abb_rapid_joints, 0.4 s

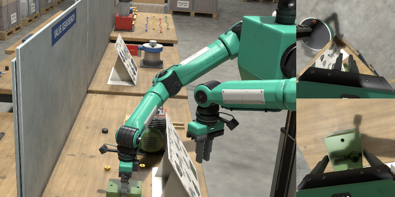R joints 59 0 -85 54 -120 76 71, 635 48 63, 1 -2 -100, -25 -97 2, 110. L joints 109 67 -122 125 -92 74 -11, 452 325 319, -1 0 -100, 92 39 -1, 19. Torso joints 782. Base. Camera 924 1454 933, -23 -91 -34, -97 23 6
T_ROB_R: MoveAbsJ [58.8,0.5,-85.2,53.8,-119.5,75.8,70.6], vmax, fine, tool0;
T_ROB_R: g_MoveTo 110.0;
T_ROB_L: MoveAbsJ [109.3,66.8,-121.7,125.5,-91.6,74.4,-10.5], vmax, fine, tool0;
T_ROB_L: g_MoveTo 19.0;
Set_torso [782.1];
Set_base [0.0,0.0,0.0];

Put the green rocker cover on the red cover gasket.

T_ROB_R: MoveAbsJ [58.2,0.0,-85.5,52.4,-119.9,74.6,70.0], vmax, fine, tool0;
